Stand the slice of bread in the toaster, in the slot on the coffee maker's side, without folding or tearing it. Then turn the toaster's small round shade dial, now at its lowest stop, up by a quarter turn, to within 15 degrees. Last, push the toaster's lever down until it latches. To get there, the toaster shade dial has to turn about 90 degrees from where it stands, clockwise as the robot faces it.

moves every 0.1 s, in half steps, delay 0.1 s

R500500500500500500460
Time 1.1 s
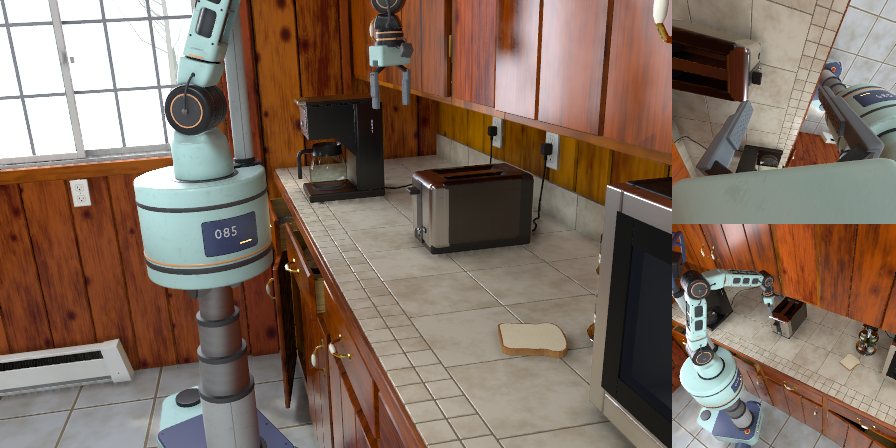C518 R530543606500600500418500443080e446445623

R501502496499502498460
R503506491499504496460
R507514477496508493500
R513524462493512490460
R520536443489518485460
R527546426485524480461
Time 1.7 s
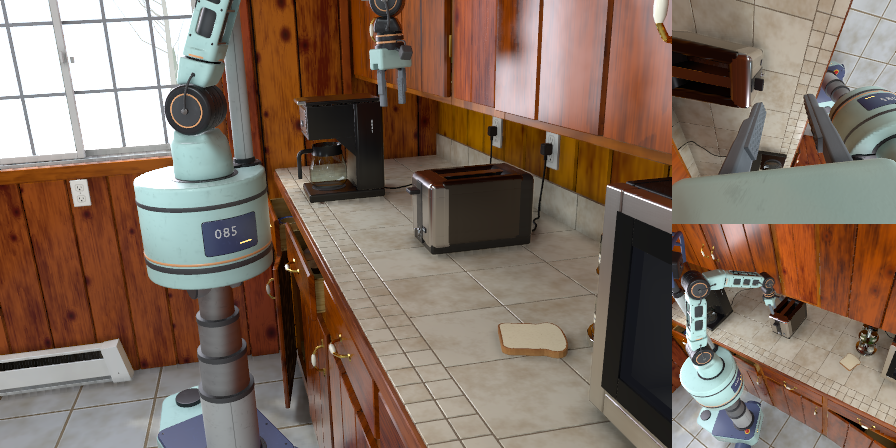C518 R532547602504600497415502448032e447445622

R529552415484528476500
R531556408481530475500
R532556404481532473500
R532556404481532473500
R532556404481532473500
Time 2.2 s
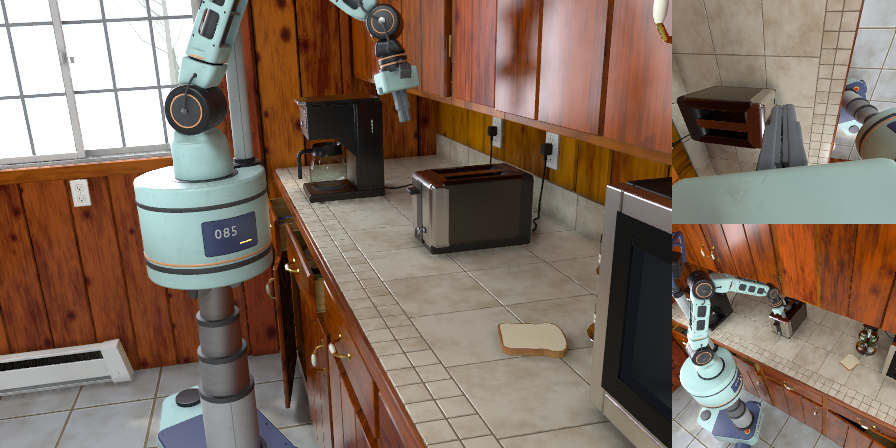C518 R539558583520596482407513467000e454449620

R532556404481532473500
R532556404481532473500
R529554402481530473500
R529554402481530473500
R532554404483530472500
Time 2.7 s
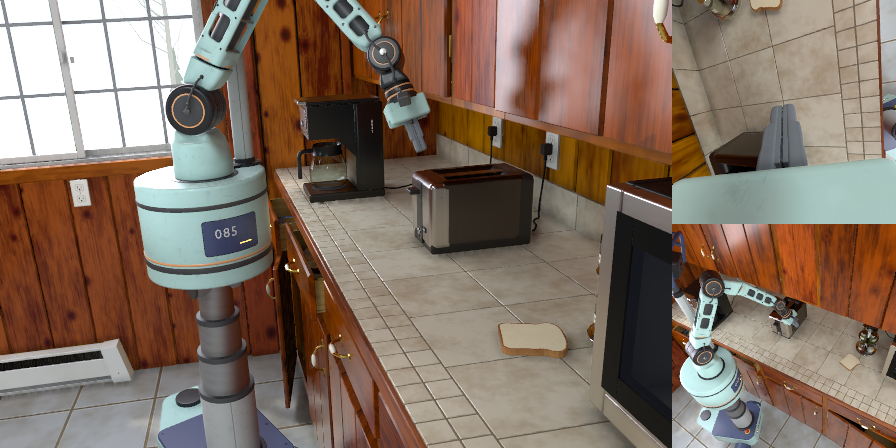C518 R546571561532587463405529487000e468457622

R536558404487528473500
R539560406493526473500
R543564404500524473500
R545568404506522473500
R550570406510520472500
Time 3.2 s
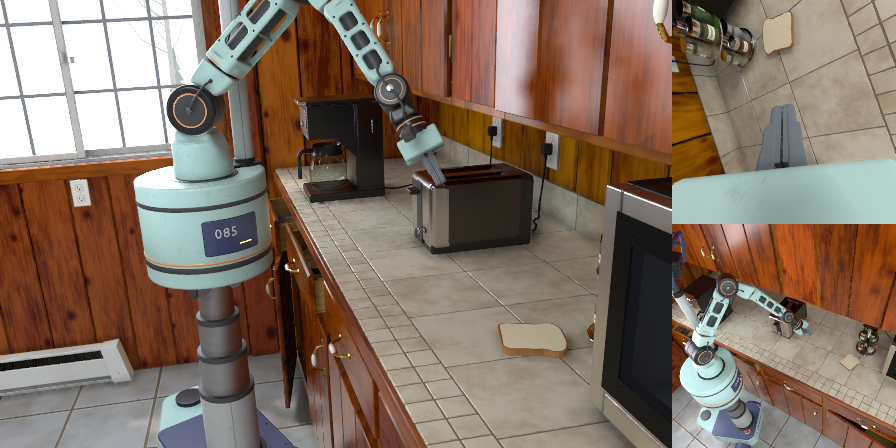C518 R554584540539578451412547504000e485473617

R552572406512518473500
R552572408514518472500
R550572408516518472500
R551572410516518472500
R554572407516516472500
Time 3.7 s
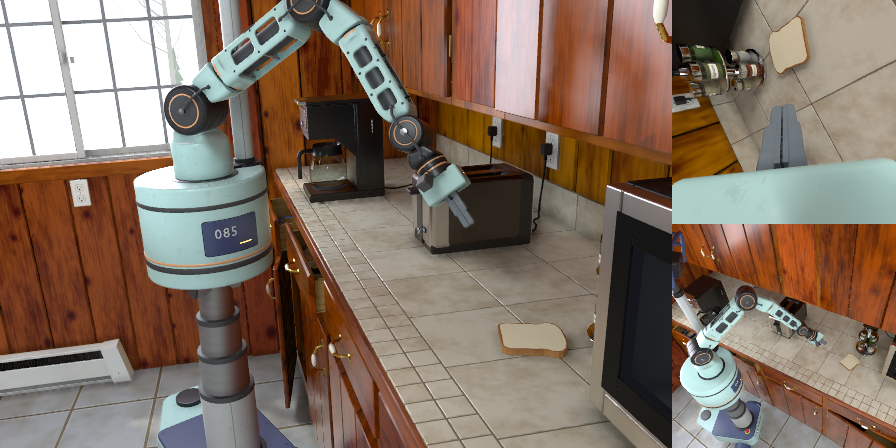C518 R565600519547574452425562522000e490490593

R557572408514516472500
R555568411514516472500
R548560421513514475500
R539552431512512477500
R525540441509510482500
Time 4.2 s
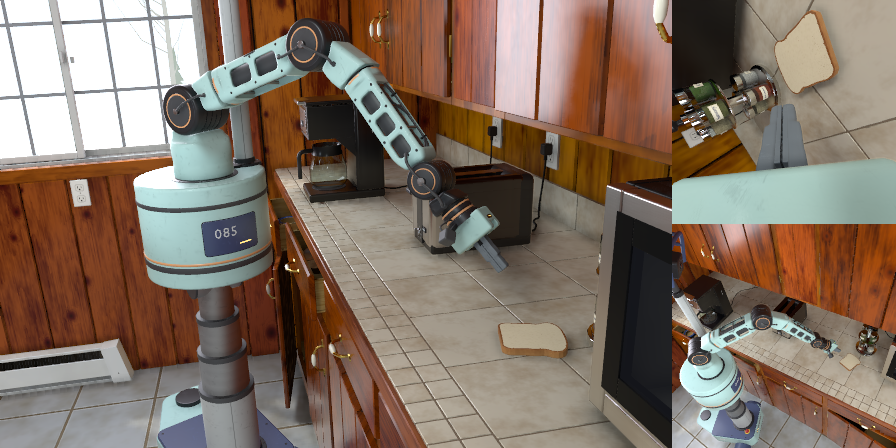C518 R577616501555569454441572537000e489513573

R516526459
R510512478502504493500
hold
hold
R500498500
